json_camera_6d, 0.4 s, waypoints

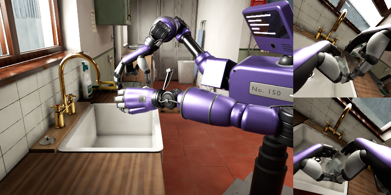R -75 -67 1231, 0 95 30, -99 -4 13, 137, tips 26 0 218, 41 164 219, 11 163 219, -17 70 116, -37 68 104. L -76 -16 1238, -16 -1 99, 99 -5 16, 105, tips 26 -17 218, 36 -148 220, 7 -147 219, -22 -143 212, -48 -155 191. Camera 1383, 0 -95 -31
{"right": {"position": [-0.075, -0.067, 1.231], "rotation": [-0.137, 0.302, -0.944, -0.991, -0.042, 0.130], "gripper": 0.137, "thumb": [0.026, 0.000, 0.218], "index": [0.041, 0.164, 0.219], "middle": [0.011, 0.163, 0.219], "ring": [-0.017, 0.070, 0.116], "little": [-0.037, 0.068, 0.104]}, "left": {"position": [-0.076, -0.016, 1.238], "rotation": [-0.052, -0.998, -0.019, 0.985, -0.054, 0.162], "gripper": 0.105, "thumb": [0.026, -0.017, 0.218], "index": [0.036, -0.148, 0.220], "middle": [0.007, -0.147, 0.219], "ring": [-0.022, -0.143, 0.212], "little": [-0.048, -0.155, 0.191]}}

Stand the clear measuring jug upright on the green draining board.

{"right": {"position": [-0.075, -0.067, 1.230], "rotation": [-0.136, 0.303, -0.943, -0.991, -0.041, 0.130], "gripper": 0.128, "thumb": [0.026, 0.004, 0.218], "index": [0.041, 0.159, 0.219], "middle": [0.011, 0.158, 0.219], "ring": [-0.017, 0.070, 0.116], "little": [-0.037, 0.068, 0.104]}, "left": {"position": [-0.076, -0.017, 1.237], "rotation": [-0.051, -0.999, -0.019, 0.985, -0.054, 0.163], "gripper": 0.090, "thumb": [0.029, -0.041, 0.216], "index": [0.035, -0.135, 0.219], "middle": [0.007, -0.140, 0.218], "ring": [-0.021, -0.140, 0.212], "little": [-0.048, -0.156, 0.192]}}
